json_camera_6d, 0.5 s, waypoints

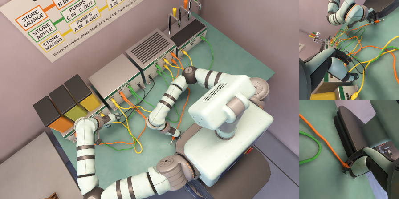R 135 202 1090, 7 47 88, 92 31 -24, 9, tips 13 28 104, 17 51 105, 3 50 105. L -185 118 1016, 4 30 95, -77 62 -16, 39, tips 12 -13 104, 18 -65 105, 4 -65 105. Base. Camera 1104, -10 -39 -92
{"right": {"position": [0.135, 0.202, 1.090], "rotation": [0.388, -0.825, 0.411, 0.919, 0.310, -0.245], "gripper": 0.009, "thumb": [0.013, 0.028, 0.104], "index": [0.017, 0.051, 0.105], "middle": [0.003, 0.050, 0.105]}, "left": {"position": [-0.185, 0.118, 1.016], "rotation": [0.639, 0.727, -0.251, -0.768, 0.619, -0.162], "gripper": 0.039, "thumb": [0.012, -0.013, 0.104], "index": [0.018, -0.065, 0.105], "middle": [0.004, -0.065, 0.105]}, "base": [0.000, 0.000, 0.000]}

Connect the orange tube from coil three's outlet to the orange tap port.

{"right": {"position": [0.130, 0.186, 1.054], "rotation": [0.388, -0.825, 0.411, 0.919, 0.310, -0.244], "gripper": 0.000, "thumb": [0.015, 0.047, 0.097], "index": [0.017, 0.040, 0.100], "middle": [0.004, 0.044, 0.103]}, "left": {"position": [-0.185, 0.118, 1.016], "rotation": [0.639, 0.727, -0.251, -0.768, 0.619, -0.162], "gripper": 0.039, "thumb": [0.012, -0.014, 0.104], "index": [0.018, -0.065, 0.105], "middle": [0.004, -0.065, 0.105]}, "base": [0.000, 0.000, 0.000]}
